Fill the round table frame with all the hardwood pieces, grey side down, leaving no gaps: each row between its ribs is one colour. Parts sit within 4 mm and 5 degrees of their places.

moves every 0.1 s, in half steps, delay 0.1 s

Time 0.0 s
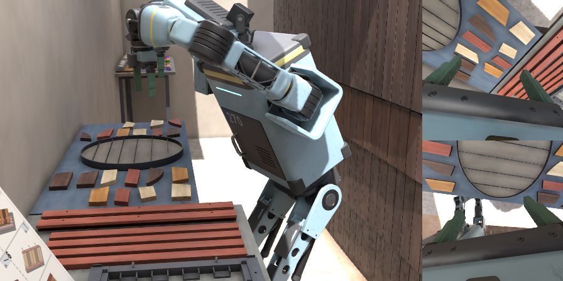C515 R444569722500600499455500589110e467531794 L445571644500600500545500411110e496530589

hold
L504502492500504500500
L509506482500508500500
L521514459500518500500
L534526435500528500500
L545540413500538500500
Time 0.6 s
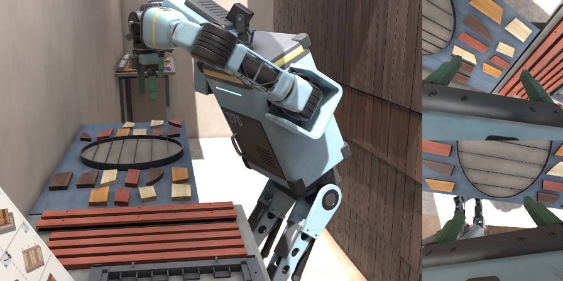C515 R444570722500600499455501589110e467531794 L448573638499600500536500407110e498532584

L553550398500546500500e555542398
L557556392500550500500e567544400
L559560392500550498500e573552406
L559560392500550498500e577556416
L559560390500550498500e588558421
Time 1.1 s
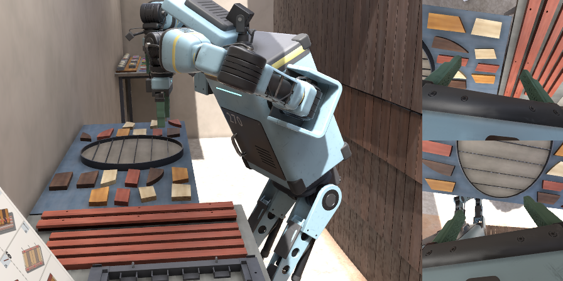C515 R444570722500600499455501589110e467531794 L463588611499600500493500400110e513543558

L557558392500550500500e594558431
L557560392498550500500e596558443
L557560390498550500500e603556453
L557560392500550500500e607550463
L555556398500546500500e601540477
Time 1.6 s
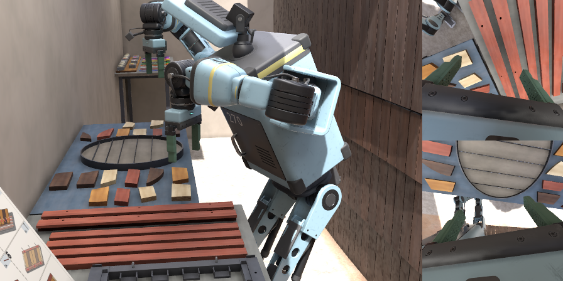C515 R444570722500600499455501589110e467531794 L478604581499600500449500414110e539559541

L547550410498542500500
L536538431498532500500
L523524455498520500500
L511512478498512500500
L504504492
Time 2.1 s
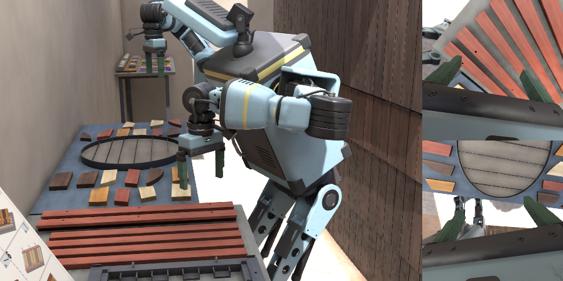C515 R444569722500600499455500589110e467531794 L489615563499600500426499433110e561568537

hold
hold
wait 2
R500502498498502498500
R502504498496506496500
R504504496492508494500
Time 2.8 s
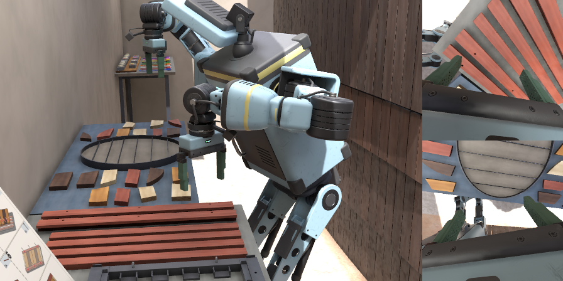C515 R444570722501600499456502590110e467531794 L489615562499600500425499434110e561568537

R504506494490512490500
R504508490488514486500e502512510
R506508488484518485500e504516512
R506508486481522483500e503522516
R507508484479526477500e499528516
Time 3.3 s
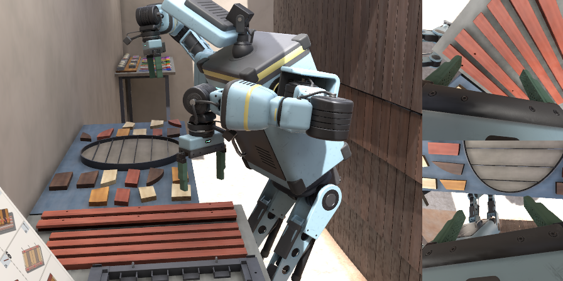C515 R445571720510599488468515593110e467534797 L489615562499600500425499434110e561568537

R507508480477528473500e497532516
R505506476475530469500e497538518
R503502472473532467500e497540518
R501498470473536461500e497544518
R499494468473538455500e495548516
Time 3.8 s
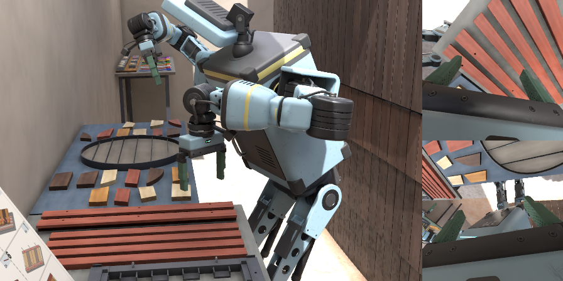C515 R447573713530586459505542591110e466543801 L489615562499600500425499434110e561568537

R495492466472538451500e493554516
R491486464472538445500e490554512
R485482464472540439500e490560510
R479482463474538433500e488564508
R471480463476536429500e484564503
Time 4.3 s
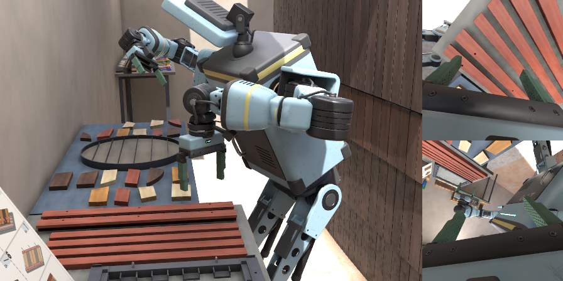C515 R444570704545551427559545567110e464557805 L489615562499600500425499434110e561568537

R463480463478534421500e482568501
R455482463479530415500e480572497
R447488464481526411500e478570489 Le498500500
R441494462485522408500e480566487
R437506458487518402500e475570479
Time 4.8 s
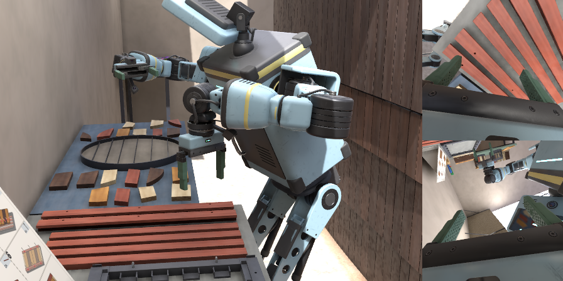C515 R432566694541500409591491541110e459575804 L489615562499600500425499434110e561567537

R435512454489512400500e475564475 L500496500500500500500
R430530448493506396500e471564467
R430542440495502394500e469560461
R436552428497500396500e469558455
R441562416501500398500e464554447
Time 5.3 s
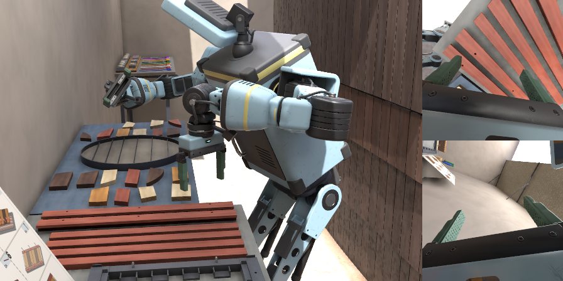C515 R414573680514465407548421537110e451594795 L489615562500600500425500434110e561568537

R447570400505500402500e460548437
R454576385511500412500e454540427
R468574375520500423500e449528420
R482572377528502439500e451516417
R496566380535502453500e453502417
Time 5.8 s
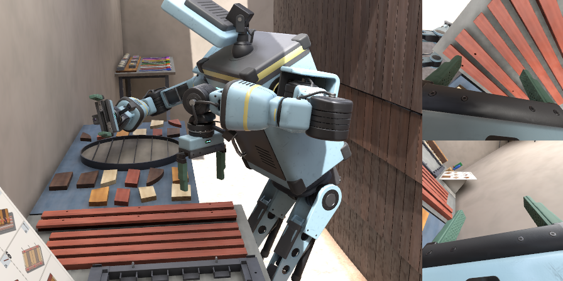C515 R403593650487475404473408528110e439606777 L489615562500600500425500434110e561568537

R505562390539502461500e455490417
R511562402543502467500e459484419
R515564411545500471500e463478419
R518564423547500473500
R516564435547502471500
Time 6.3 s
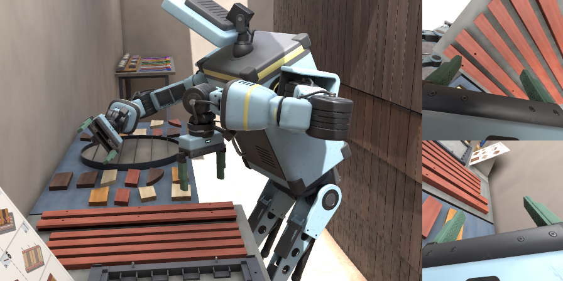C515 R405608624484512402445417499110e428603754 L489615562500600500425500434110e561568537

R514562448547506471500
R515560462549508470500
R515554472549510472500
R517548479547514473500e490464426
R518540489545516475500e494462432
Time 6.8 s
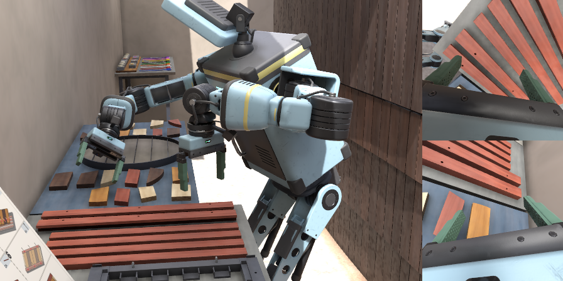C515 R411626610490560421422446469110e423595733 L489615562500600500425500434110e561568537

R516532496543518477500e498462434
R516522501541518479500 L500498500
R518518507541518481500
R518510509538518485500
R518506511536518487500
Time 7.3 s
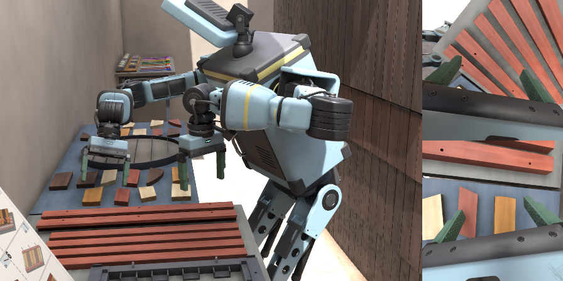C515 R416633610495587452408476467110e423586715 L489615562500600500425500434110e561568537

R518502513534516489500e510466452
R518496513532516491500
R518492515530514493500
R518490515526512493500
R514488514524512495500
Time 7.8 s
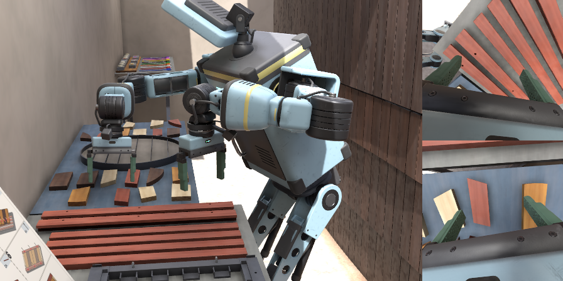C515 R421632614498598480403493477110e426578703 L489615562500600500425500434110e561568537

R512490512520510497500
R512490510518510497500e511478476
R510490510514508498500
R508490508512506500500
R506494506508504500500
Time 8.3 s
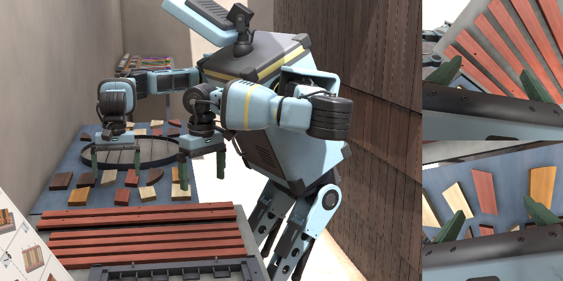C515 R424629617500600496401499485110e429573696 L489615562500600500425500434110e561568537

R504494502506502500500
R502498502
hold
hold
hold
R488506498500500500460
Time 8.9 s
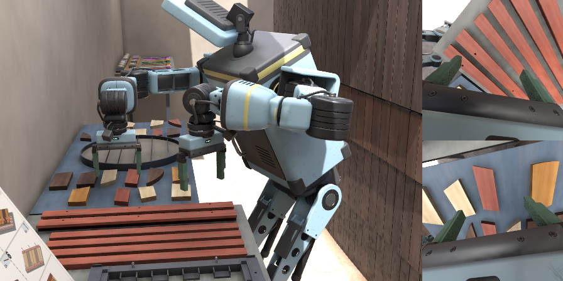C515 R425628618500600500401500486110e429572695 L489615562500600500425500434110e561568537

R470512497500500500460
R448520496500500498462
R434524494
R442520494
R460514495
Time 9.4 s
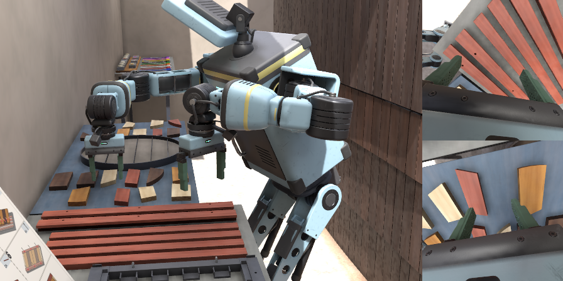C515 R415632617501600500401501486065e431575692 L489615562500600500425500434110e561568537

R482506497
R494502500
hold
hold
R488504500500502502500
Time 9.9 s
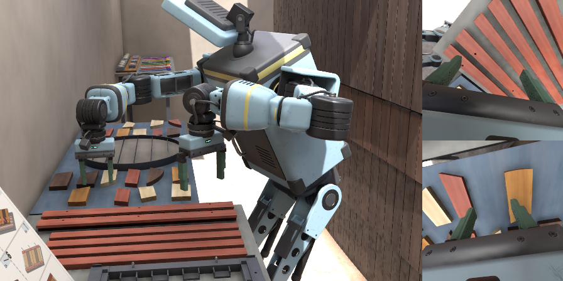C515 R410634616501600500401501486065e432576690 L489615562500600500425500434110e561568537

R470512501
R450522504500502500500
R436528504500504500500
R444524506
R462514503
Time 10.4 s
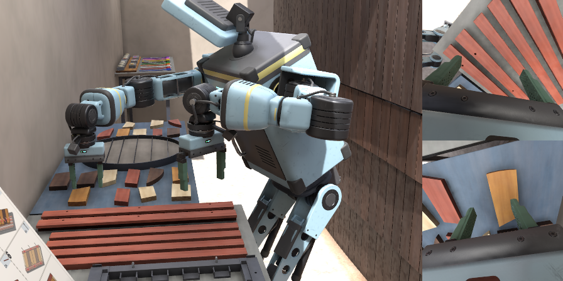C515 R400639617500600500401500488065e436579685 L489615562500600500425500434110e561568537

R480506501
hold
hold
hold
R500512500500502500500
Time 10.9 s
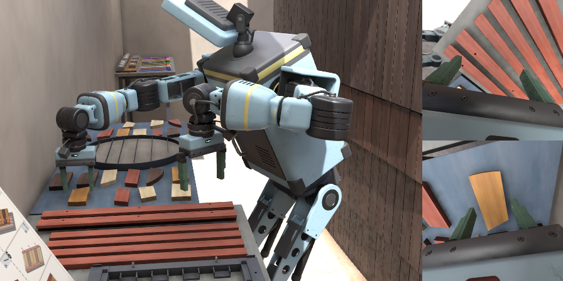C515 R395641617500600500401500489065e440580680 L489615562500600500425500434110e561568537

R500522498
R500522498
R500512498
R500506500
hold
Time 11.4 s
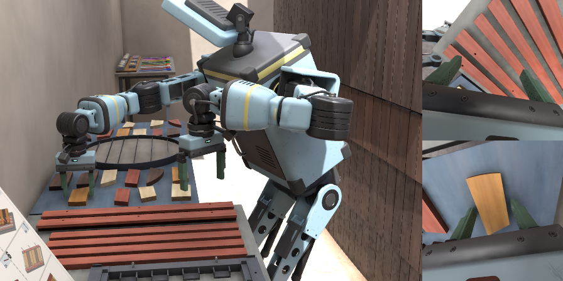C515 R395645617500600501401500489065e441582678 L489615562500600500425500434110e561568537

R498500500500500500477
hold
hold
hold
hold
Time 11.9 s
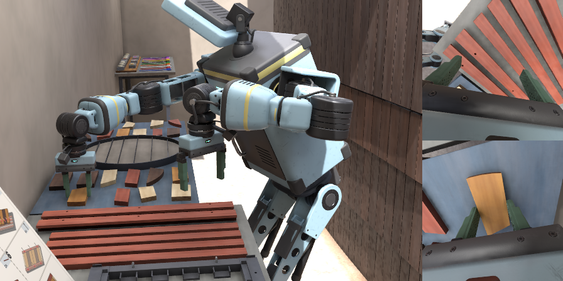C515 R395645617500600501401500489051e442582677 L489615562500600500425500434110e561568537

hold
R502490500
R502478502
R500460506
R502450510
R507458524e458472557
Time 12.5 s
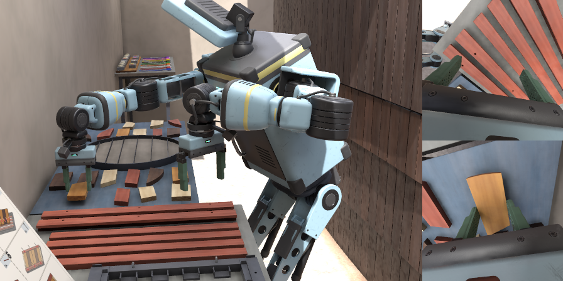C515 R395641618500600501401500489051e439580680 L489615562500600500425500434110e561568537

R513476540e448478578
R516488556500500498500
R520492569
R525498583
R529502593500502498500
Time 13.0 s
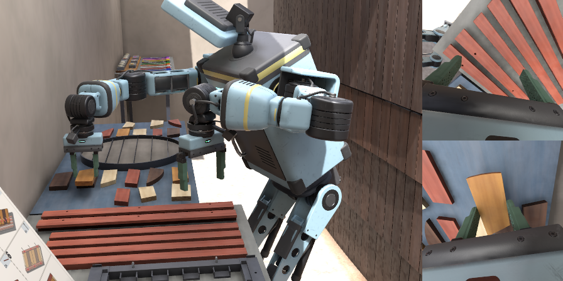C515 R399633631500600500401500489051e426575701 L489615562500600500425500434110e561568537

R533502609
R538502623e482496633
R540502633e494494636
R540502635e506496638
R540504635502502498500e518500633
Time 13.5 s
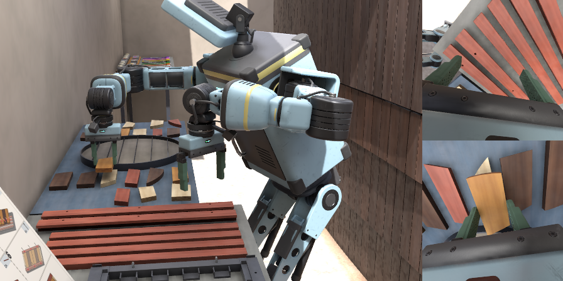C515 R408633662499600499400499490051e420574735 L489615562500600500425500434110e561568537

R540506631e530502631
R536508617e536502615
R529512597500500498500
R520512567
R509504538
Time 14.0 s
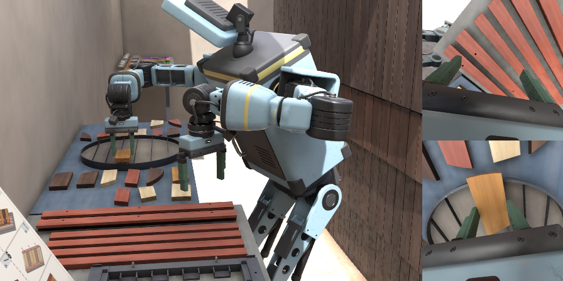C515 R417635693500600500400500491051e427575768 L489615562500600500425500434110e561568537

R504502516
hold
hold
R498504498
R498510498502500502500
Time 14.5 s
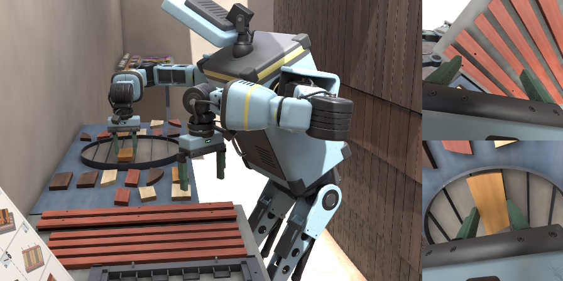C515 R417636696500600500400500491051e430575772 L489615562500600500425500434110e561568537

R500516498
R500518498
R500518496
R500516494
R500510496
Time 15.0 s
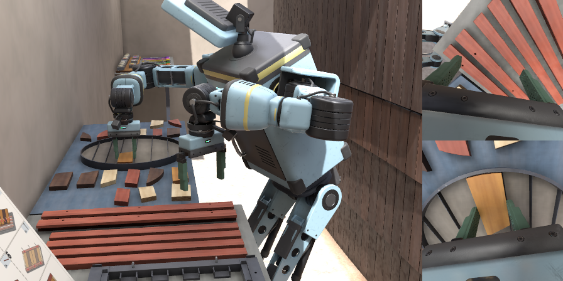C515 R417640695500600501400500491051e429577771 L489615562500600500425500434110e561568537

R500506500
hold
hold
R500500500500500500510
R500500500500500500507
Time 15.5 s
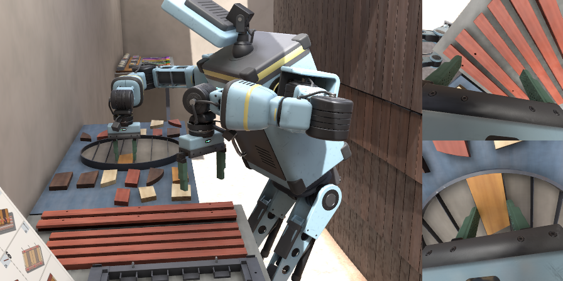C515 R417641695499600501400500491051e429578771 L489615562500600500425500434110e561568537

hold
hold
hold
R500494500
R500486498
R500476496
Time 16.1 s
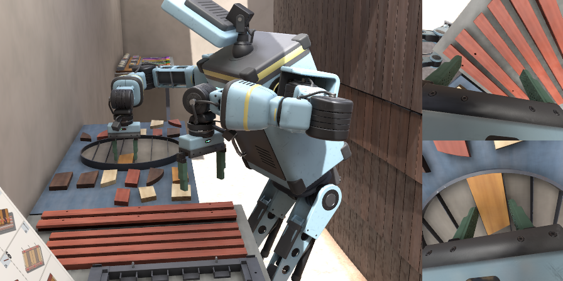C515 R417640695499600501400500491058e429578771 L489615562500600500425500434110e561568537

R498470488500500500497
R493474466
R486484438500498500500e474488443
R479496405e465494409
R474508381500498500500e464502385
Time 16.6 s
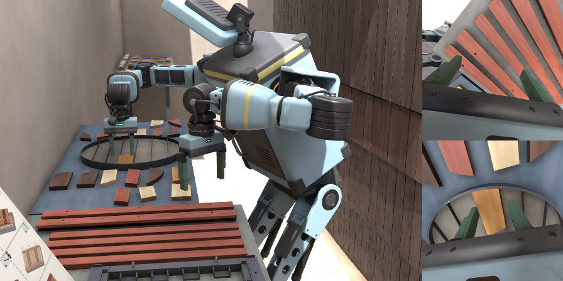C515 R415634685499600500400499490055e426575764 L489615562500600500425499434110e561568537

R474522381500498498500e472512383
R477528395e485516396
R484526422498498500500e494514424
R488516452
R495510480
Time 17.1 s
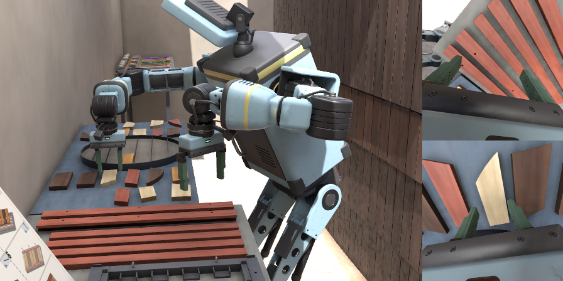C515 R410640659501600500401501489055e420577736 L489615562500600500425500434110e561568537

hold
hold
hold
R498510502
R496520504
